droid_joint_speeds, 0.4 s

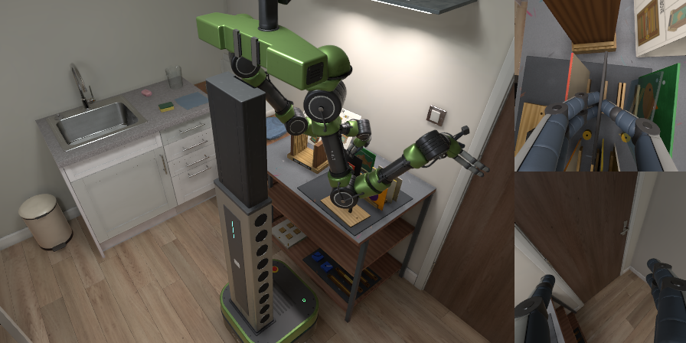R joints 56 10 133 57 -94 77, 472 -559 559, 71 -50 -50, -57 -82 0, 126, tips 0 -75 146, 12 74 147, -12 74 147. L joints -28 28 54 -35 -60 -149, 617 40 172, -8 34 -94, 100 -1 -9, 0, tips 0 7 144, 12 -7 146, -12 -7 147. Torso joints 842. Base. Camera -692 -933 1331, 45 64 -63, 80 -60 -4

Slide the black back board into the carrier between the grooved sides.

[0.00, 0.00, 0.00, 0.00, 0.00, 0.00, 0.00, 0.000, 0.000, 0.000, 0.000, 0.000, 0.000, 0.000, 0.000, 0.000, 0.00, -0.05, 0.59, 0.11, -0.46, -0.29, 1.00, 0.000, 0.000, 0.000, 0.000, 0.000, 0.000, 0.000, 0.000, 0.000, 0.000, 0.000, 0.000, 0.000]
